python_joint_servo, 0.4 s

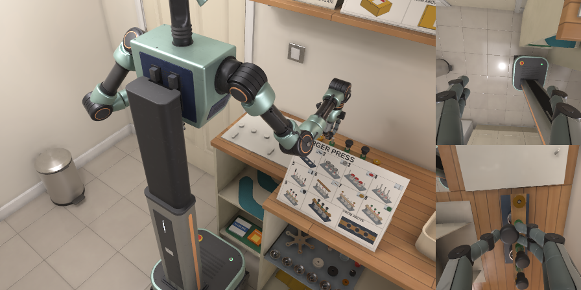R joints 20 25 88 25 -107 1, 510 -390 173, 2 0 -100, 100 -2 2, 23, tips 0 -20 145, 12 19 146, -12 20 146. L joints -39 26 138 20 -96 109, 215 282 127, 0 0 -100, 0 -100 0, 126, tips 0 75 145, 12 -74 147, -12 -74 147. Torso joints 931. Base. Camera -743 -764 1203, 59 47 -66, 60 -80 -3
right.servo_j([0.341, 0.438, 1.540, 0.438, -1.863, 0.011])
right.gripper.move(0.023)
right.move_thumb(0.000, -0.020, 0.145)
right.move_index(0.012, 0.019, 0.146)
right.move_middle(-0.012, 0.020, 0.146)
left.servo_j([-0.687, 0.446, 2.415, 0.342, -1.667, 1.900])
left.gripper.move(0.126)
left.move_thumb(0.000, 0.075, 0.145)
left.move_index(0.012, -0.074, 0.147)
left.move_middle(-0.012, -0.074, 0.147)
torso.move(0.931)
base.move(0.000, 0.000, 0.000)

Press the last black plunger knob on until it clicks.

right.servo_j([0.438, 0.469, 1.389, 0.442, -1.819, -0.062])
right.gripper.move(0.008)
right.move_thumb(0.000, 0.002, 0.135)
right.move_index(0.012, 0.002, 0.139)
right.move_middle(-0.012, 0.003, 0.140)
left.servo_j([-0.690, 0.450, 2.417, 0.343, -1.664, 1.903])
